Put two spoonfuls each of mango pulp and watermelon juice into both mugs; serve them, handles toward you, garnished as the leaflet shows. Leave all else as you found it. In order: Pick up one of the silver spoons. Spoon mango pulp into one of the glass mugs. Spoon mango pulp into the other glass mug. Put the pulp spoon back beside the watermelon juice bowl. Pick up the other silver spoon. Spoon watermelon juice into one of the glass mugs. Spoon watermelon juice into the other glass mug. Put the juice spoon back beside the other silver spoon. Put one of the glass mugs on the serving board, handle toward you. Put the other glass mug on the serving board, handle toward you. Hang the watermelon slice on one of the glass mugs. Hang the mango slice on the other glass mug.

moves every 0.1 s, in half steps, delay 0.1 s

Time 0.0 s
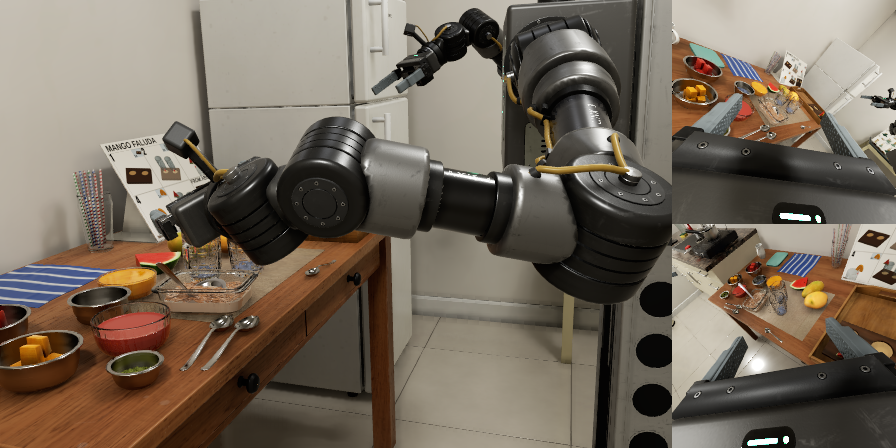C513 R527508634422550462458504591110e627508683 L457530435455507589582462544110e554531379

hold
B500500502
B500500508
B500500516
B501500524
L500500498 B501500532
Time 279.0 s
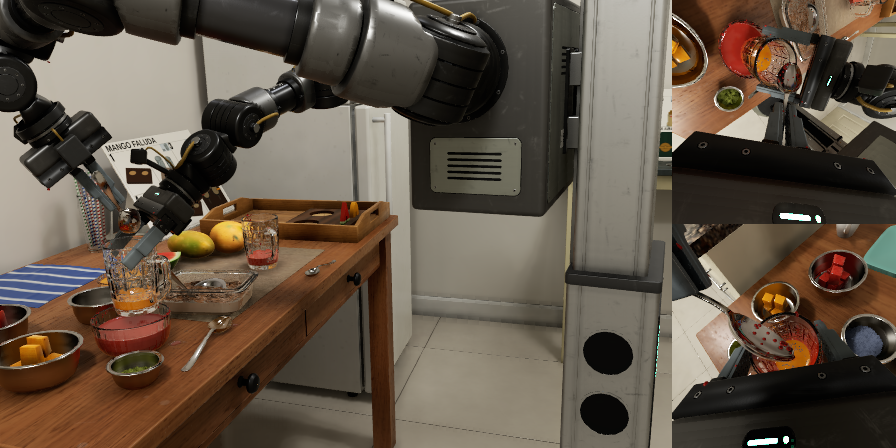C513 R410564485437564456442500582081e493498560 L416540476543583534569445547006e438470415

R555498501e503480530
R580498500e507478541
R592498501500500498500e509484541 L502502500501502502500e500496500
R586496500e508490537 L500520498507510516500e503512470
R568498499e508492527 L499540498515518534500
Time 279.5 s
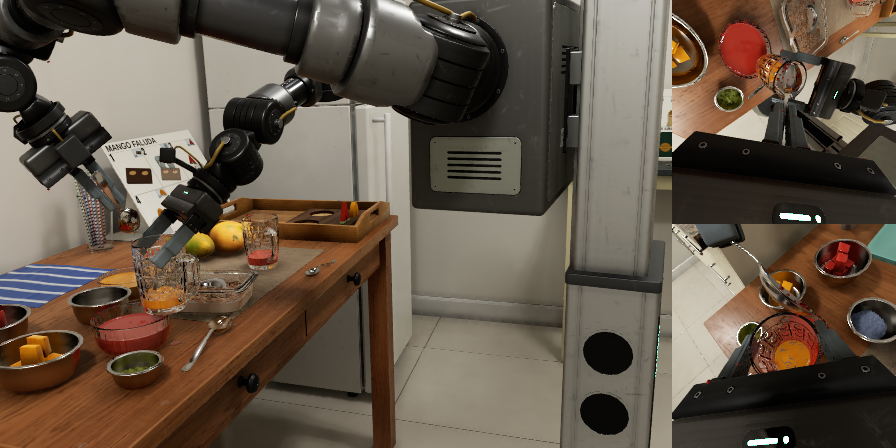C513 R424564485437564456443500582081e494495568 L416540476543583534569445546006e438469415

R539498499e503492513 L495558495522526548500
L493566494527532553500
R502498499 L493570496528534558500
L492576500528534558500
L489586502525530553500
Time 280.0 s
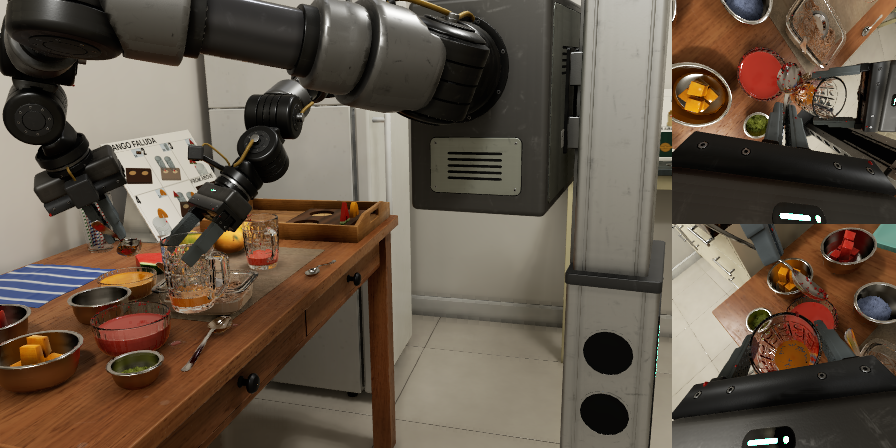C513 R433564485438565456442500582081e495493571 L415554475519589542593471520006e440478398

R502498500 L487598501520526546500
L489600504514516530500
L492590506e493542504
L496574507
L500556510498500501500
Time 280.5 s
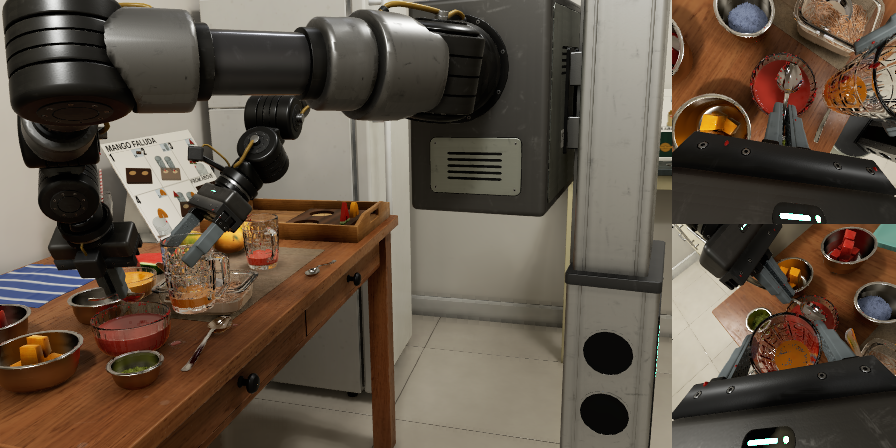C513 R433564485438565456443500582081e495493571 L412577476500585552600500501006e442492390

L502540509
L501528506498500500500
L501524504498500500500
L501520506
L501512504
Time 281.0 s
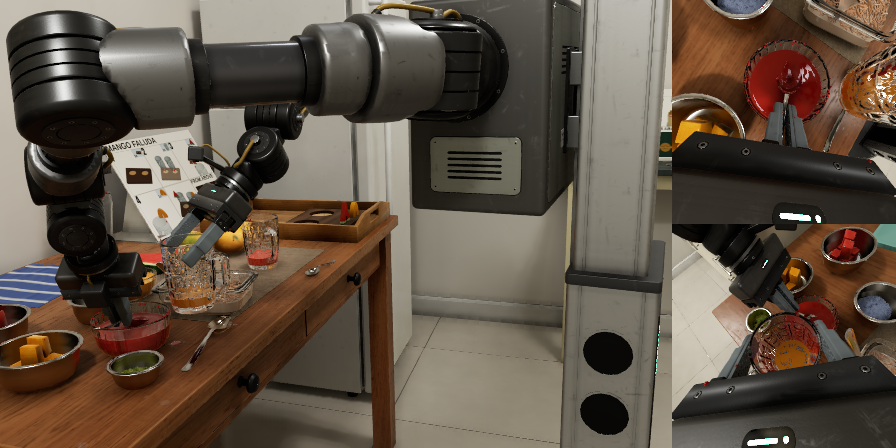C513 R433564485438565456442500582081e495493571 L412587478500586551600500500006e440496395

hold
hold
L502496500506500499500
L503476497546500498500
L502448490582500499500
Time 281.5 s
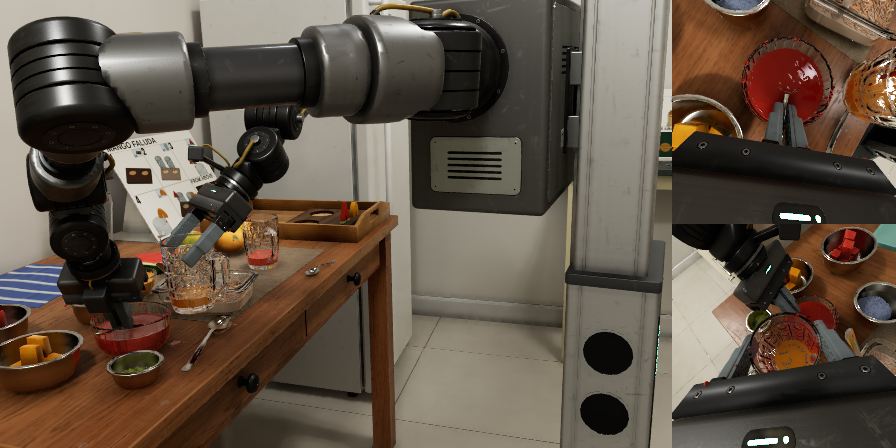C513 R433564485438565456442500582081e495493571 L412589478500586552600500501006e439498395

L501416480569498502500
L504394484530498503500
L509390498500500502500
L514400501492502500500e514450476
L514412493e516456477
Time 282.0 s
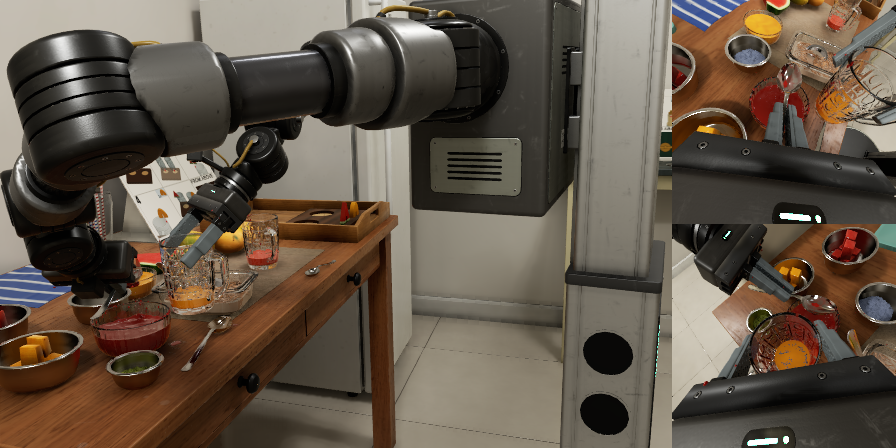C513 R433564484438565456442500582081e495493571 L413569476499561579600500501006e451500376

L512424482496500499500
L510440482
L511454488
L509472496
hold
